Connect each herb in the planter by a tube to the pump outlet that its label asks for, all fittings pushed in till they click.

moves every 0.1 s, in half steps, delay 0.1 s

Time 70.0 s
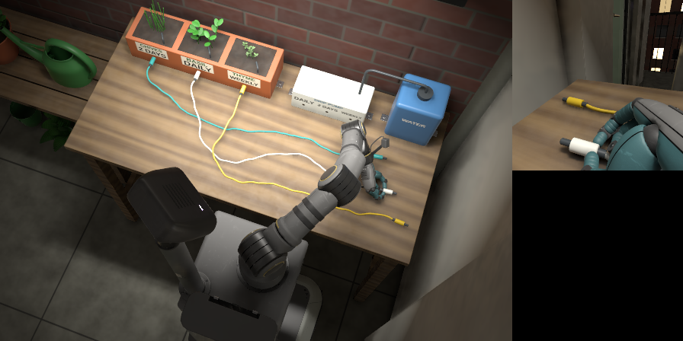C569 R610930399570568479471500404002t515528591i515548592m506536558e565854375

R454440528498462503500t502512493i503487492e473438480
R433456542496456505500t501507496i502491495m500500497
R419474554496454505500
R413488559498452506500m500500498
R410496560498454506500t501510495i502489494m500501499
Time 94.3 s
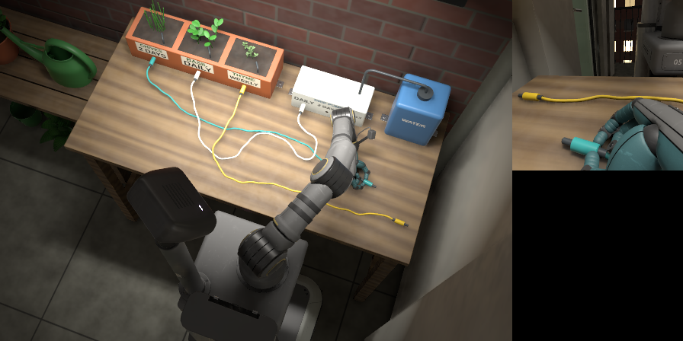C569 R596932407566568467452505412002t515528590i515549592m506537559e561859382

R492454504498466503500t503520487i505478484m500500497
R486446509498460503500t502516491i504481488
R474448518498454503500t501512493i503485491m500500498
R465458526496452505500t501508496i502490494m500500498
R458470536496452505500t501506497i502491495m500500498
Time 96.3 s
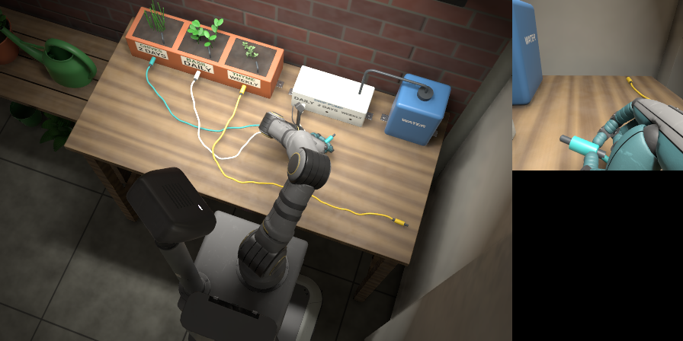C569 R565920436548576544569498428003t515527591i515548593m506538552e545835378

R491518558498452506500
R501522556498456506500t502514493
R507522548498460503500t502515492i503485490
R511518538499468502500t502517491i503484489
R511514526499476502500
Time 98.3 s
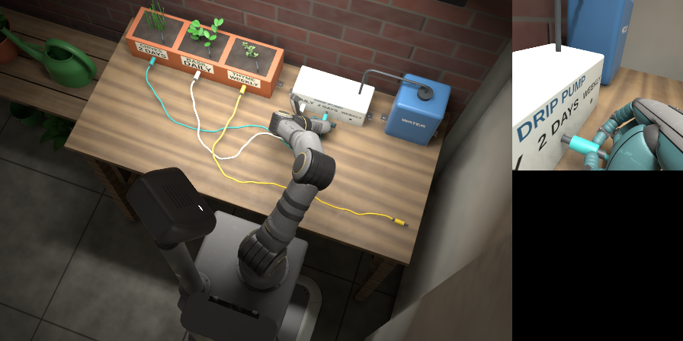C569 R565925456520580556594500467003t515528591i516548593m506538552e548839379

hold
hold
hold
hold
R499500504
R500500507
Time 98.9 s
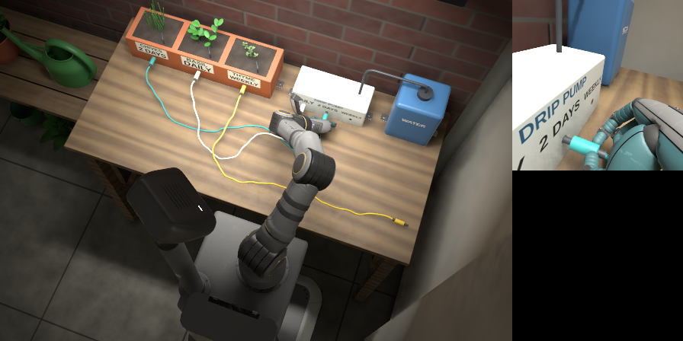C569 R565925456520580556594500467003t515528591i516548593m506538552e548839379

R500500513
R501500518
R503500522
R504500525t503516491i503484489
R504500525
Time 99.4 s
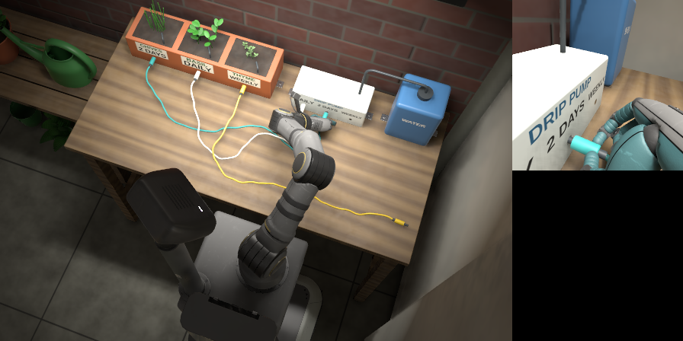C569 R565925458520580556594500467003t515528590i515548593m506538552e548840380

R505500526t503517491i503483489
R506500529t504517490i504482487
R507500528t504518490i504481487
R505500526
Rt504518490i505480486
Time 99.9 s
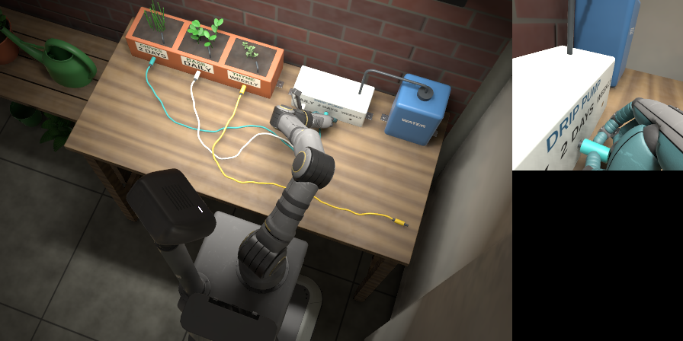C569 R566925460520580556594500466002t513528590i515549593m506538552e548841382

Rt504518490
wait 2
R500500510t502509496i502489494
R500500507t501500500i500499500
R500500503t500499500i500501500
R500500497t501498500i500501500
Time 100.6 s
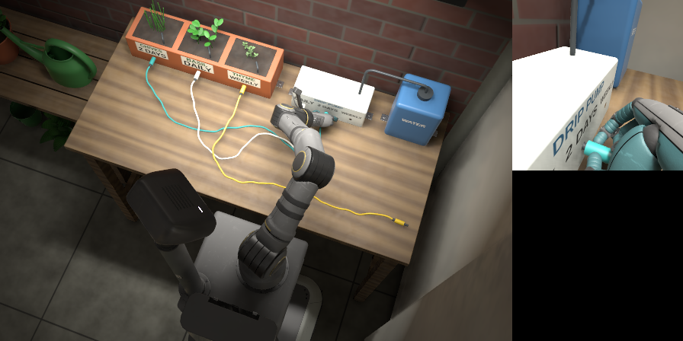C569 R566925461520580557594500467003t512528590i515549593m506538552e548842382

R496500485t500497500i500501499
R492500474t500497500i500502499
R488502466t500496500i500504499
R488504463t500499500
R492502474m500500501
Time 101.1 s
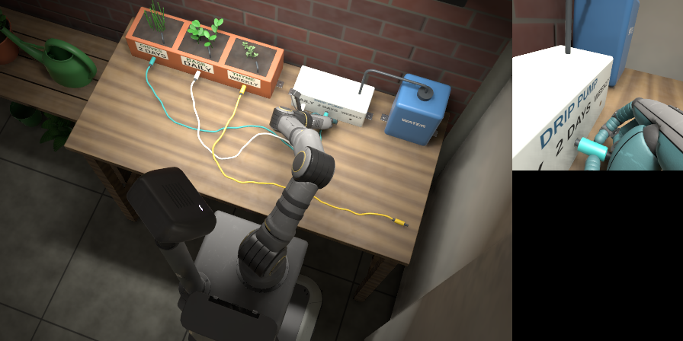C569 R565925458520580557594500467008t513524590i515553592m506538552e548840381

R496502485t501501501m500499504
Rm500498506
Rm500498506
Rt501500500m500500505
Ri500500499m500500504
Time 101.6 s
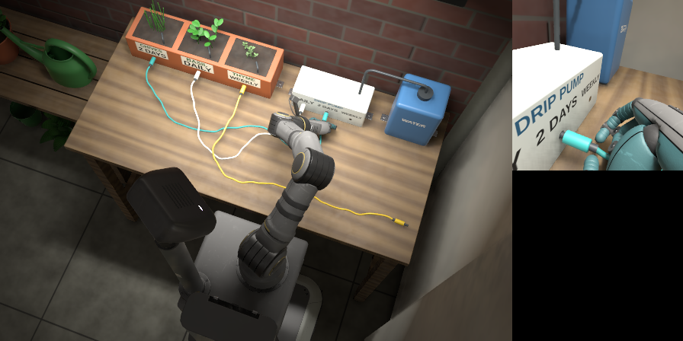C569 R564926455520580557594500467008t513525591i515555592m506536558e547838379

Rt501504500i500494500m500501503
hold
hold
Rt500502500i501496499
hold
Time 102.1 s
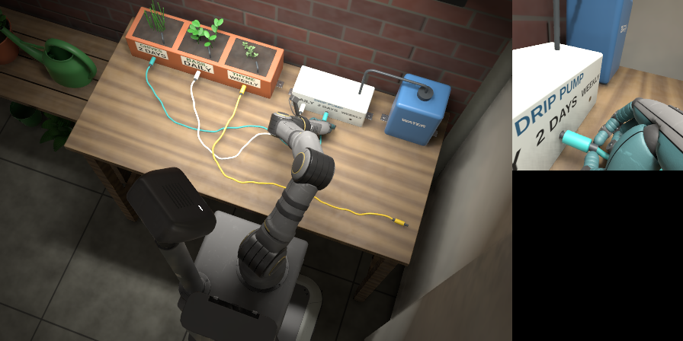C569 R564926455520580557594500467003t515528591i515550592m506537562e547838379

Rt500502500i500499500
Rt500503500
Rt501503498i501495498
Rt501510494i502488493m500500498
Rm500500497
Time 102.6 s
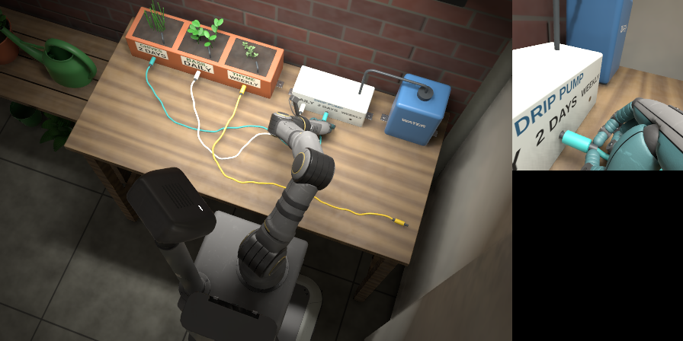C569 R564926455520580557594500467000t515530591i515549592m506537562e548838379

R500498503t501510494i501489493
R500498510t500511494i499488493m500500497
R499500514t500512493i499487492
R502500514i502487492m500500497
R502500517t502512493
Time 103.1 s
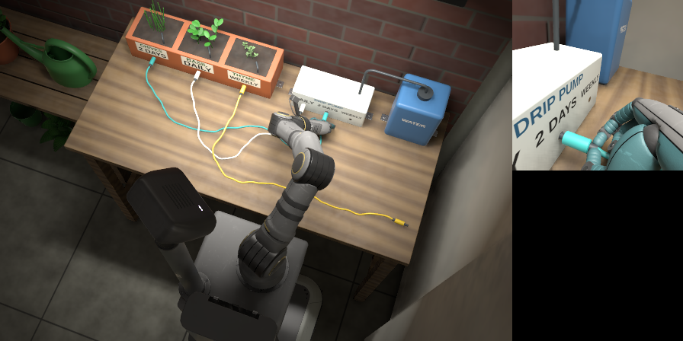C569 R564926455520580556594500467000t515531589i516547591m506537558e548838379

R503500522m500500497e507514508
R504502525
R506502529t502511494m500500498
R506502529
R504500528500498500500t502514493i503485492m500501498
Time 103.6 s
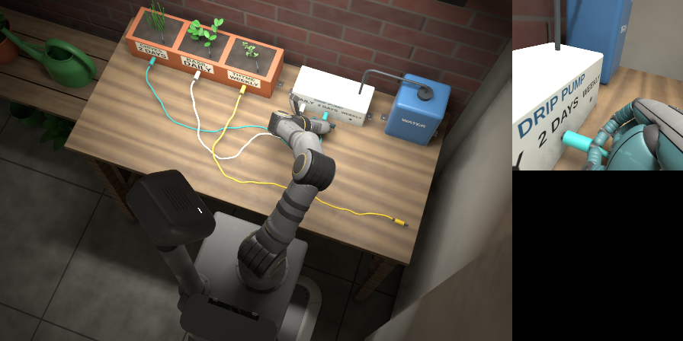C569 R564926456520580556594500466000t515532589i516547591m506537554e548840380

R503498520t502514492i503484491
Rt502515491
Rt502514492
hold
Rt502513493i503485492
R502500514t501507496i502491495m500499502
R501500508t500496500i500503499m500498506
R500498503t499488502i498512501m500499506
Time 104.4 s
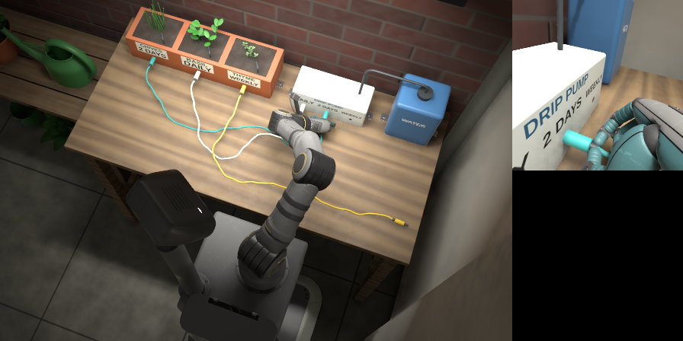C569 R564926456520580556594500466000t515532589i516547591m506537554e548840381

R500496500t499486503i497514501m500499507
R501490496498504499500i497514502m499500505
R499482492498508499500t500495500i499506501
R496464489501518498500t500499499i500501500
R498450483501524498500i500498500
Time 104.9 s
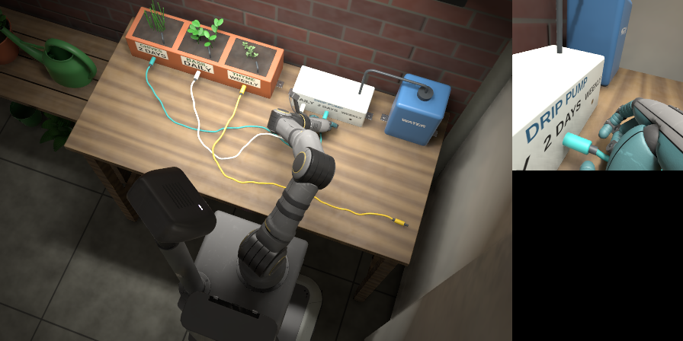C569 R564924456522580556593500464018t514518591i514562592m505536562e548839380

R503440470502534497500
R513440452501540496500
R525454436502544494500
R539474425502546494500
R546492419502548494500
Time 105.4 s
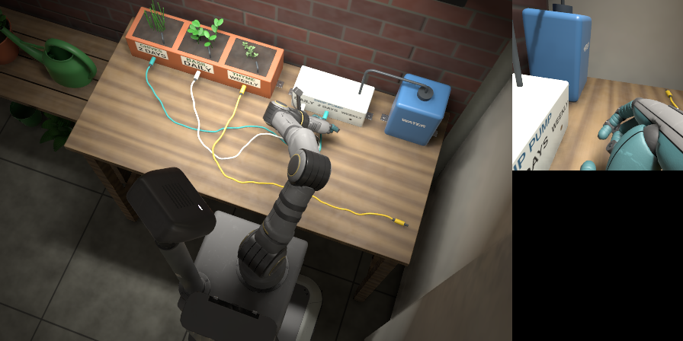C569 R566913448537579550582498442017t514518590i514560591m505536562e545834377

R550500417502548494500
R550504417501548496500
R551506419501548496500
R553504417502548494500e520502487
R553506417502548494500
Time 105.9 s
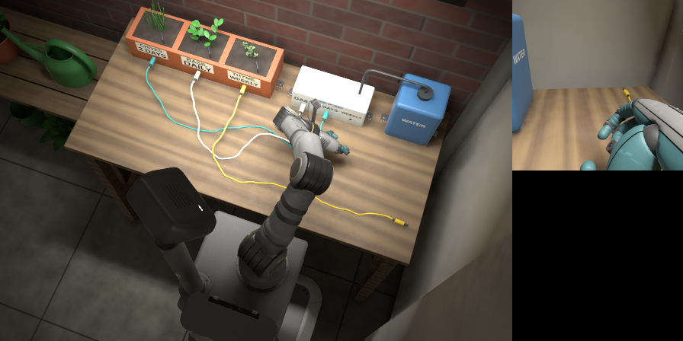C569 R577913431554576535558497419017t514518590i514560591m505536562e546832374

R553506417502548494500
R551506419502548494500
R553506420502548494500
R553506420502548494500
R551508419501548496500
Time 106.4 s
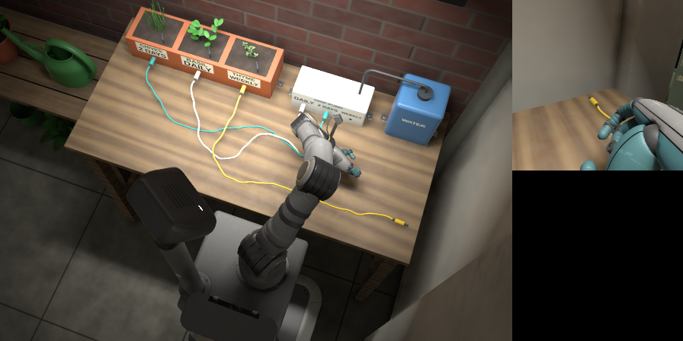C569 R588915413566573516528496404017t514518590i514560591m505536562e550833371

R551510419501548496500
R551512419502548494500
R553516420502546494500
R552522421502546494500
R551526423502546494500
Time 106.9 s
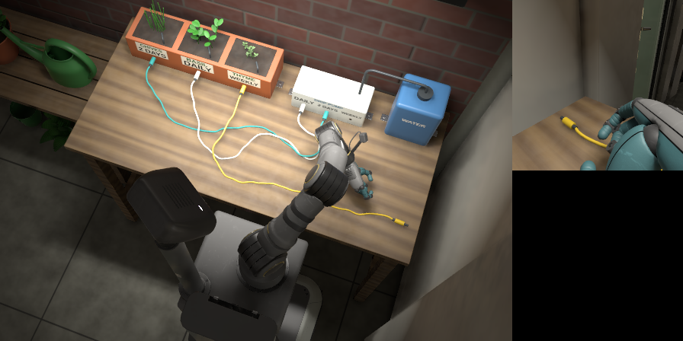C569 R599917396571570494494497400017t514518590i514560591m505536562e555834368

R545528427504546495500
R543528433502542497500e536528485
R534526445502534497500e532526487
R527520458500526497500
R516512475
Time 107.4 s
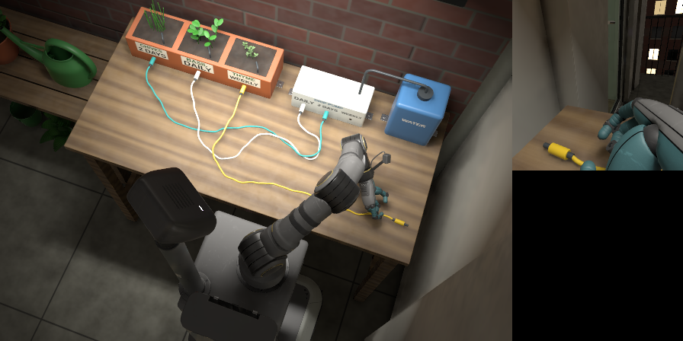C569 R608923381568569475465500406017t514518590i514560591m505536562e562839366

R507506488500508500500
hold
hold
hold
R518512493
R532524487
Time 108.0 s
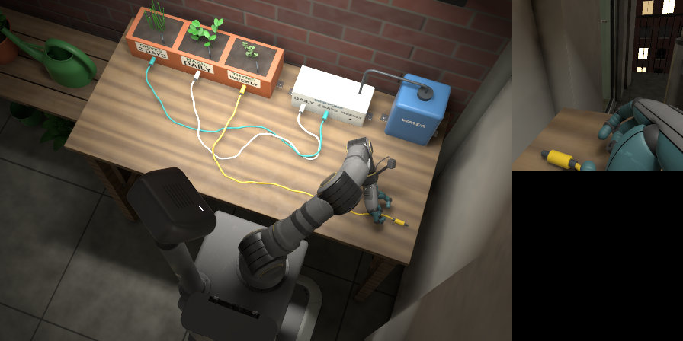C569 R609924379567568471461500408017t514518590i514560591m505536562e563841365

R543532483
R539534485500502500500
R531534488
R524532491
R514522495
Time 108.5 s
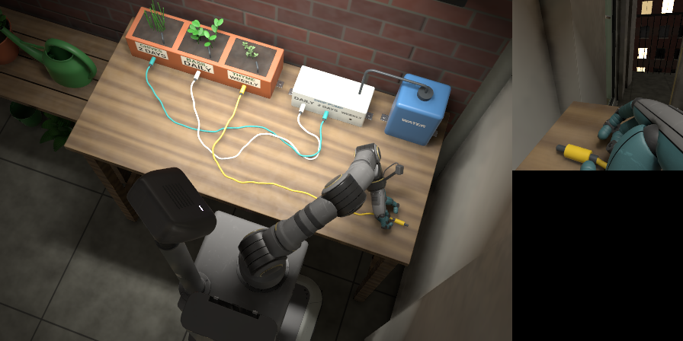C569 R616929376567568470460500408017t514518590i514560591m505536562e567846365

hold
hold
R500500500
Rm501501501
hold
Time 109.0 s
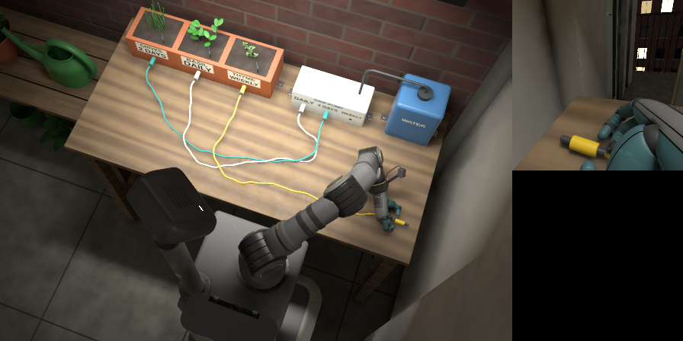C569 R617932376567568471460500408017t514518590i514560591m505536562e568848366

Rt501504500i501495500
Rt501505500
Rt500504500i500495500m499500500
Rt500503500i500495500
Ri501495500
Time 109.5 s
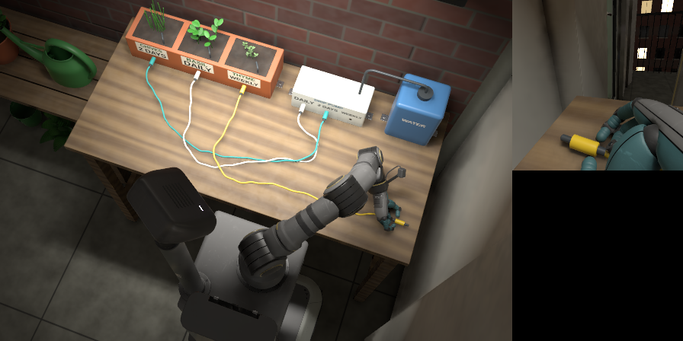C569 R617932376567568471460500408011t515522590i515556592m506537562e568848366

Rt500502500i501495500
Rt500503500i500495500
Rt500503500i500495500
Rt500503500i500501500
Rt500504498i501494497
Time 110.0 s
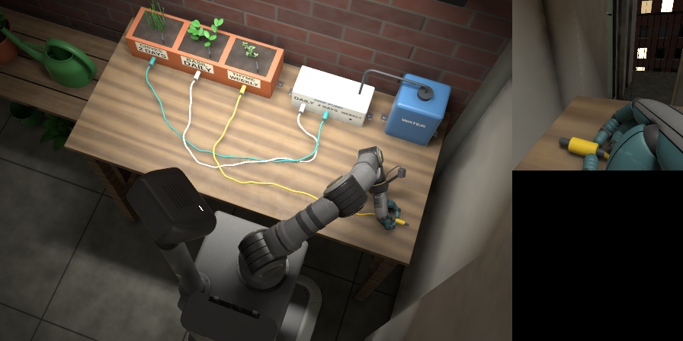C569 R617932375567568471460500408005t515526591i515549592m505537562e568848366

Rt502516491i504483489m500500498
Rt504525482i506476480
R500494500500496500500t505528479i507475477m500500497
R500482500500490500500t504527481i506475479m500500497
R499466502499482502500t503523484i505477482
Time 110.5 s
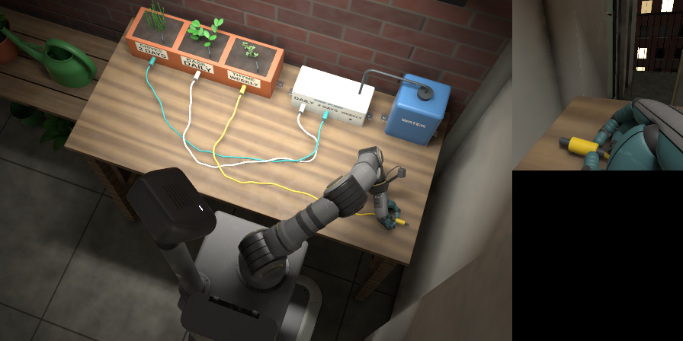C569 R617932376567568471460500408002t515528590i515548592m505537560e568848366

R494448505499474502500t503519488i505480486m500500497
R484440518498464503500t502515491i504483489
R472440537498458503500t501511493i502487492m500500497
R459452554496454505500t501508495i502490494
R452470567498452506500t501507496i501491495m500500498
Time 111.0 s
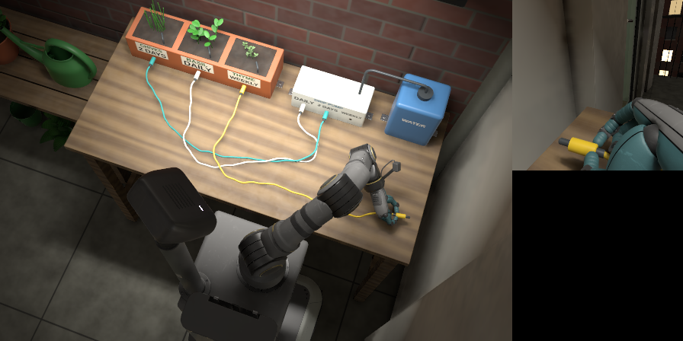C569 R616923378570569484478499402002t515527591i516548592m505537556e562838363

R447486573498450506500i500492495m501500498
R446496575498450506500e475482506
R447500577498450506500t501510495i502490494m500501499
R447500577498452506500t501512494i502488493
R447500577498450506500t502514493i503487492
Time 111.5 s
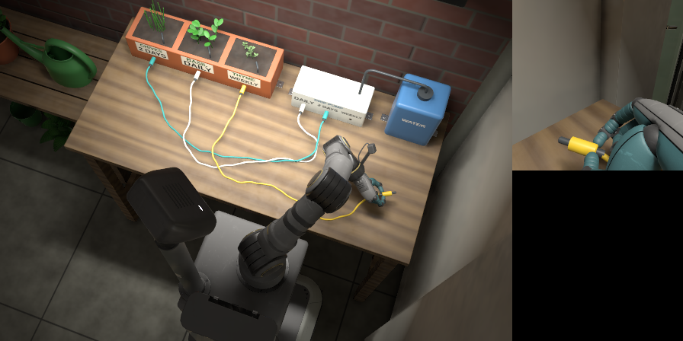C569 R605919393569572507513497401003t515527590i515548592m506537553e555832363

R447500577499450504500
R447498577499450504500
R448498576499450504500t501510495i502490494
R448500576498450506500
R449500577498450506500
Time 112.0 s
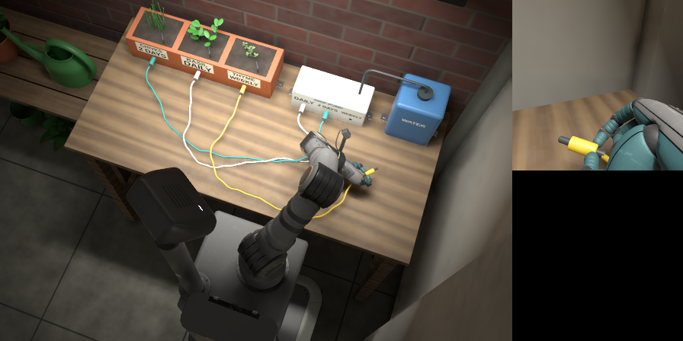C569 R594919410560574529546497411003t515527590i516548592m505538553e551830366

R449500577498450506500
R451500578498450506500
R456504582499450504500
R465510584499452504500e506512512
R479518584499452504500
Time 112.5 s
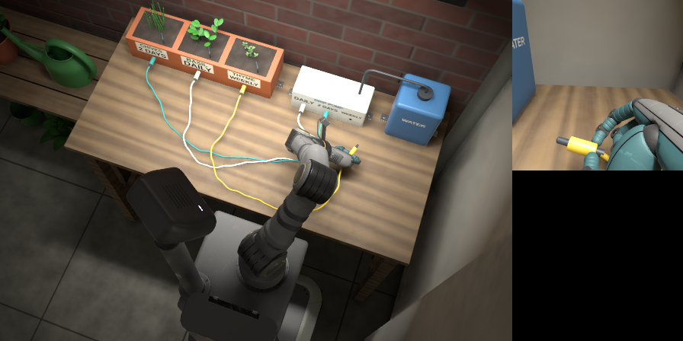C569 R583920426544577546574498433003t515527590i517548592m505538553e548829368

R493522580499454504500t502511495i501489494
R505526569499460504500t502513494i501487492
R511524556499466504500t502515492i502486490
R511518538499476502500t502517491i503484489
Rt503518490i504483488
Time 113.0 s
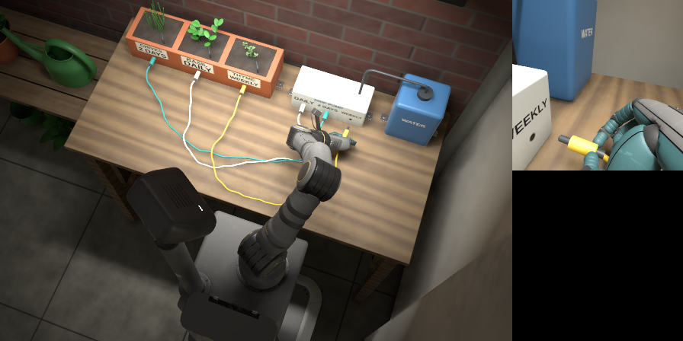C569 R580924442526578556591500458003t515527590i516548592m505538553e551833371

hold
R502500501t502513493i502487492m500500499
Rt501509496i502491495
hold
hold
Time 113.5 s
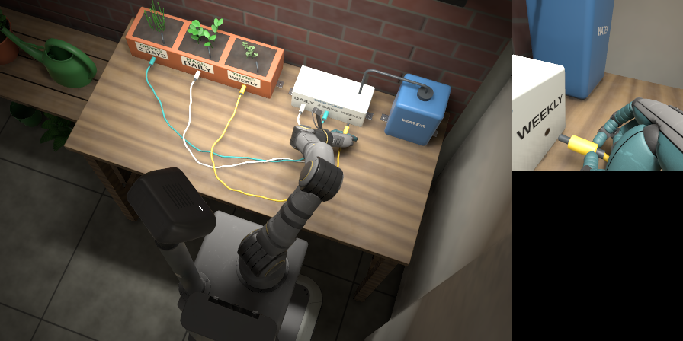C569 R581925445523579557593500464003t515527590i516548592m505538552e552834371

R505500506499496502500
R508500513499494502500
R510500517497494500500
R508500516
R506498515
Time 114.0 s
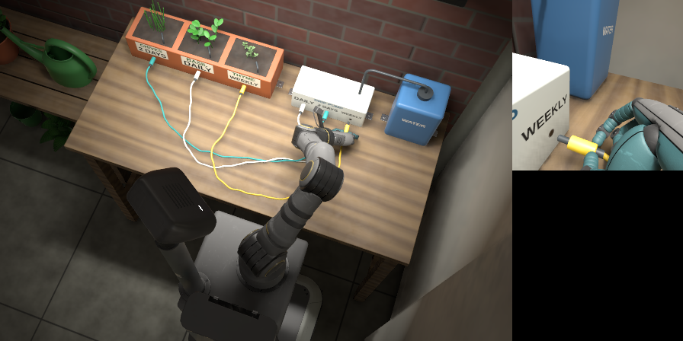C569 R582926446521579557594500466003t515527591i516548592m505538552e552835371

R506498512
R506498512
R506500512
R504500511
Rt502512495i501489493m500500501
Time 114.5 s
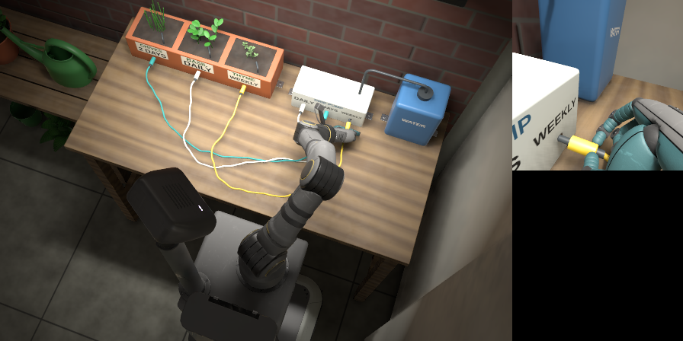C569 R583925449521579557594499467003t514527590i516548592m505538552e553836373

Rt503514493i502487491
Rt504516492i502484489
Rt505518490i502483488
Rt506520489i504482487
Rt505520488i504481486
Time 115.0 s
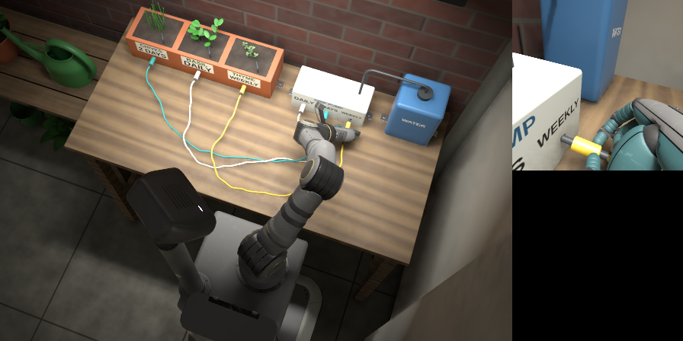C569 R583925449521579557594499467003t513527590i515548592m505538553e553836373

R501500498
R499500492t505520488
R496500485i504481486
R493500480t504519489i504482487
R494498478t503514493i503486491m500500499
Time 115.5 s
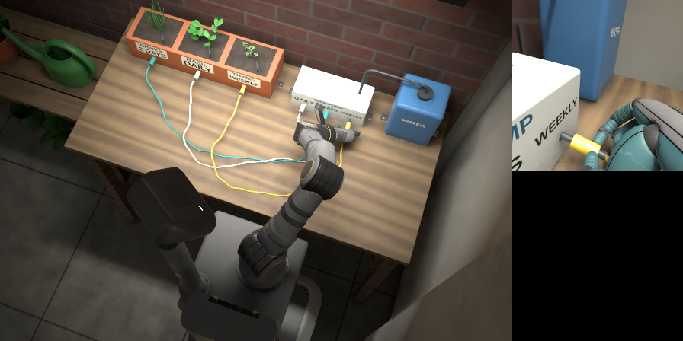C569 R583926448521579557594499467003t515527590i516548592m505538553e552836372

R494498481t502510495i502490494m500501498
Rt502508496i502492495m500501499
Rt501508496
Ri501491495m500500501
hold
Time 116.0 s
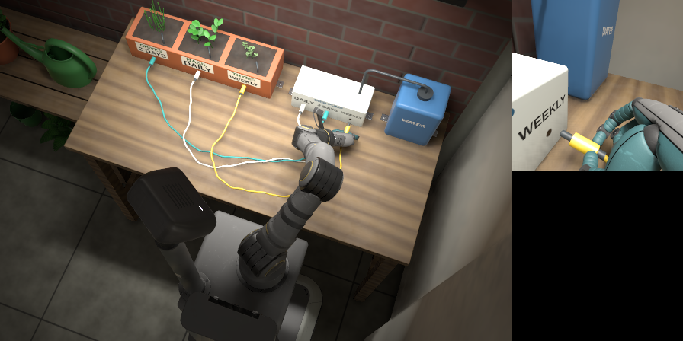C569 R582925445521579557594499467004t516527590i516548592m505539551e552834371

Rt501510496i501490494m500499501
hold
R500500503493498502500
R504500511482490507500
R506498515476486509500
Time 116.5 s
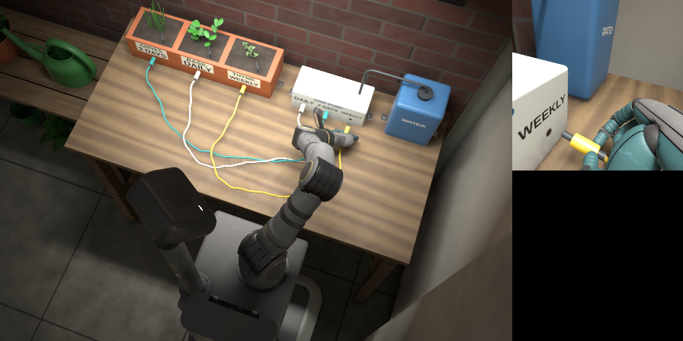C569 R582925445521580557594499467003t516527590i515548592m505538553e552834371

R508498519
R506498515
R505500514
R505500514
R505500514
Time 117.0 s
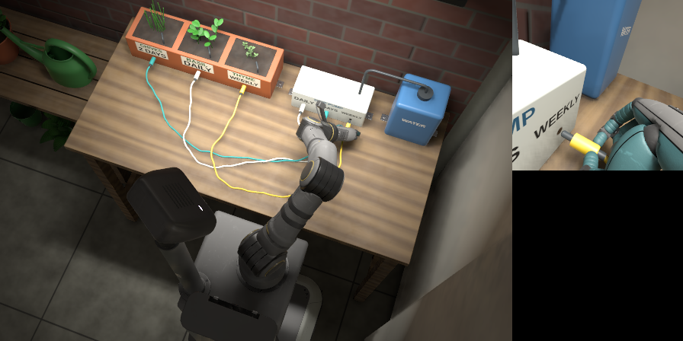C569 R583926448514586549596500473003t516527590i515548592m505538553e552835371

R506498512
hold
Rt501511495i502489493
Rt502513494i503487492
Rt502515493i503485490
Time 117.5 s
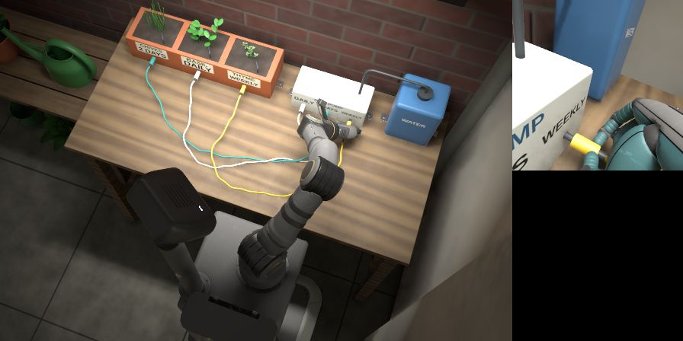C569 R583926449514586549596500472003t515527590i516548592m505538553e553836372

R499500504t502517491i502483487
hold
Rt503519489i505482486
Ri505481486
hold
R498500506
R497500510
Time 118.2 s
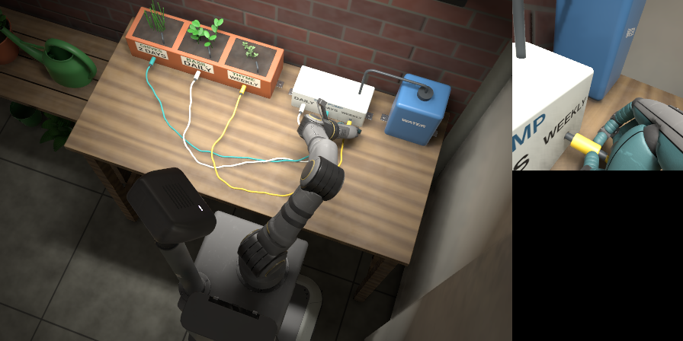C569 R583926450514586549596500472003t515527590i515548592m505538553e553836372

R498500516
R502500521
R502500521
R504498525t502518490i504482486
R504498528
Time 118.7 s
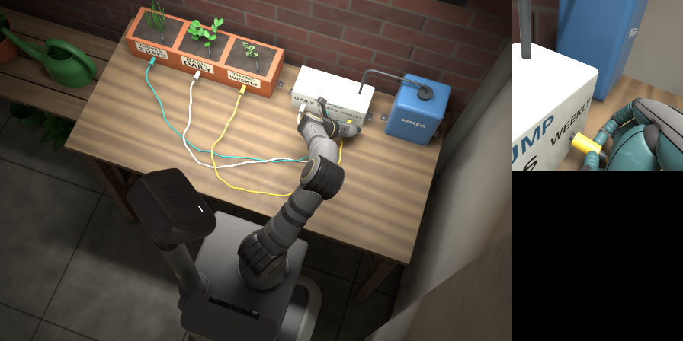C569 R583926451514586549596500472002t515528590i515548592m505538553e553837374

R504500531t503517491i504482487e507516510
R504500528t505517491i505481486e508516509
R504500525t504518490
R504500525t505519489i505479485
Rt505520488i505479484
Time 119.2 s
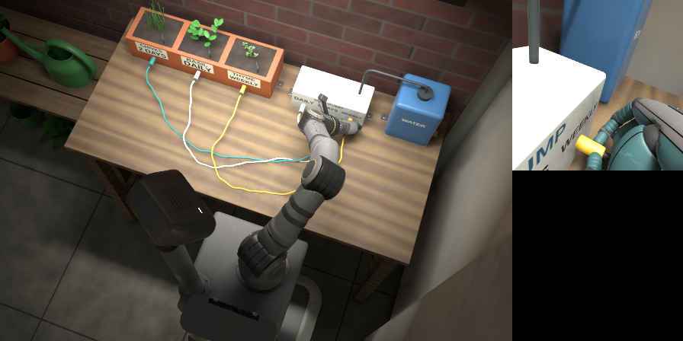C569 R584926453515586549596500472002t512528589i515549592m505538553e554839375

Rt506521488i505478483
Ri506478482
hold
Rt506520489i505478484
R501500516t503510496i502488494
R500500510t500499500i500499500
R499500504i500501500
R498502496t501498500i500501499
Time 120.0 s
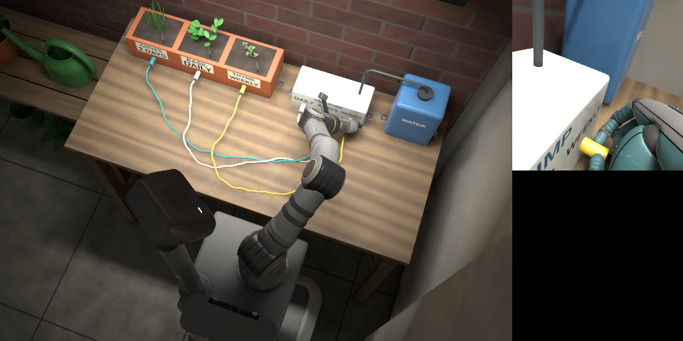C569 R584925455515586549596500472003t510528589i515550593m505538553e554839375

R497494490t500498500i500501499
R497480488501502498500t500496500i500502499
R495458484505504496500t501491501i499510498m500499504
R491438476510506497500t501486502i498515498m500498506
R481424458514508495500t502485505i498517501m500499506
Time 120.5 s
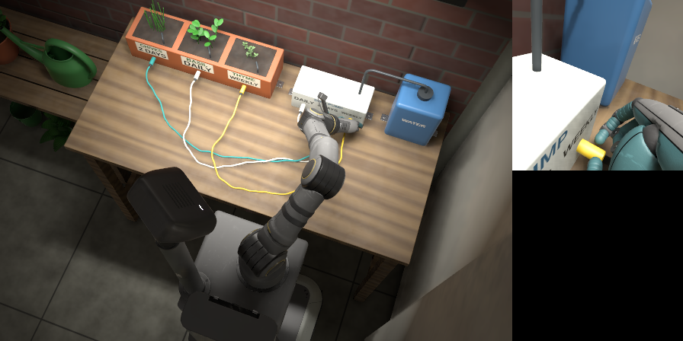C569 R584923453515585550596499472010t510523589i515555592m505537553e553837373

R469418439516510495500t501483510i499516508m500500505
R455424416518512493500t501484513i499516514m500501504
R446434402520512493500t503482509i500515510
R444446395519512494500t502488504i501511504
R446456399518512493500t500493500i501506500m500500501
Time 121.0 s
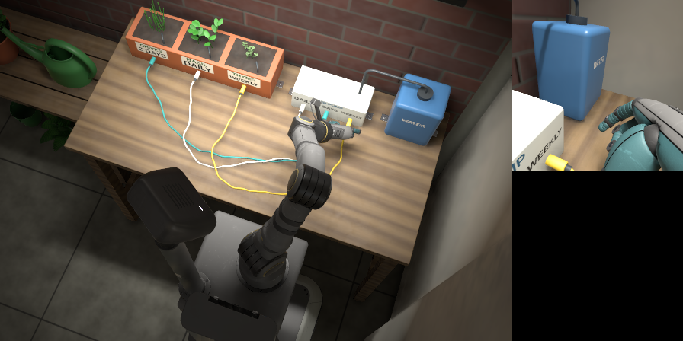C569 R577907441522578558594499466050t513497604i512583604m505537561e542822361

R455464413514510495500t499497499
R465474431511508496500
R477482455507506498500
R488492476
R496496492
